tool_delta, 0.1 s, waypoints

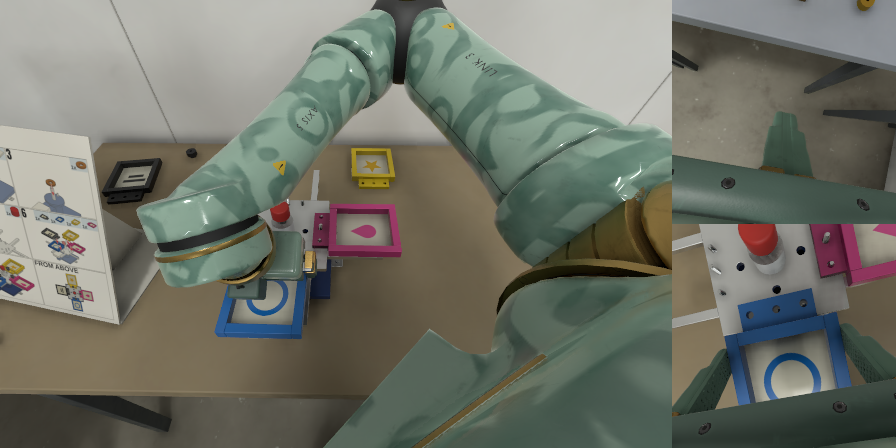R -92 359 229, 0 91 41, 100 1 -2, 103. L -562 324 -233, -43 90 2, 4 0 100, 0. Base. Head -43 49. Camera 494, 0 76 65, 100 0 0

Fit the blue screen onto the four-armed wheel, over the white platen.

R499501503500500500492 L499500500500500500501 B499500500 E500500
